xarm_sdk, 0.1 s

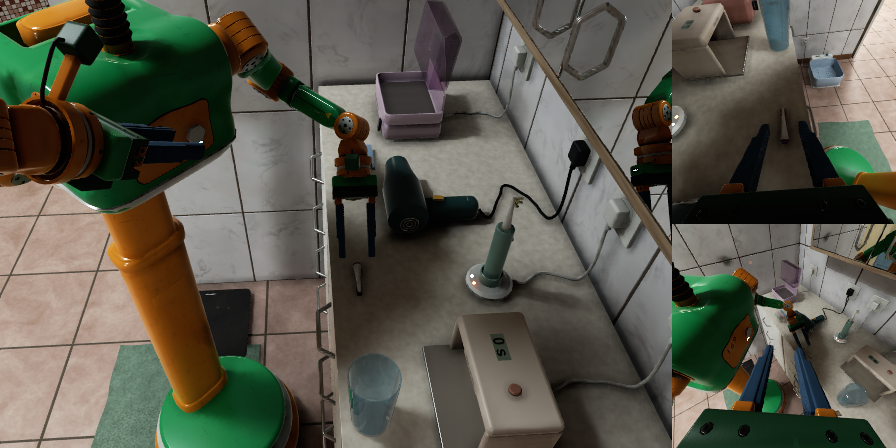R 274 -70 432, -23 79 -57, 97 19 -12, 30. L 302 208 49, 52 -53 -67, -71 -70 0, 42. Camera 718 -309 779, -47 53 -71, 75 66 -1
right.set_servo_cartesian([274.1, -70.4, 432.0, -167.9, -54.6, 91.3])
right.set_gripper_position(324)
left.set_servo_cartesian([302.3, 208.2, 49.0, 179.8, -47.7, -45.4])
left.set_gripper_position(447)

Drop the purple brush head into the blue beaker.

right.set_servo_cartesian([274.1, -70.3, 432.0, -167.9, -54.6, 91.3])
left.set_servo_cartesian([299.3, 212.9, 38.9, 179.7, -47.2, -45.9])
